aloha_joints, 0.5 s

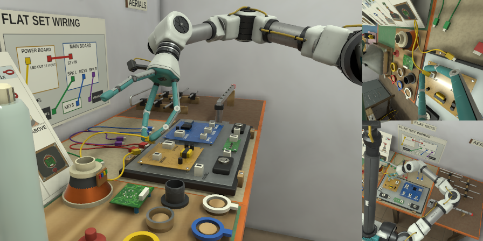R joints 126 33 -107 98 -52 48 -22, 589 126 828, -3 64 -76, -31 -73 -60, 94, tips 0 -138 177, 10 5 201, -10 4 201. Torso joints 114. Base. Camera 321 669 1042, 32 -90 -29, -94 -33 1
[2.194, 0.579, -1.861, 1.717, -0.914, 0.829, -0.391, 0.54, 0.000, -0.138, 0.177, 0.010, 0.005, 0.201, -0.010, 0.004, 0.201, 0.114, 0.000, 0.000, 0.000]

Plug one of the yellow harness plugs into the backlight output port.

[1.895, 0.751, -1.669, 1.853, -0.914, 0.644, -0.877, 0.45, 0.000, -0.138, 0.177, -0.005, 0.003, 0.196, 0.006, 0.003, 0.196, 0.114, 0.000, 0.000, 0.000]
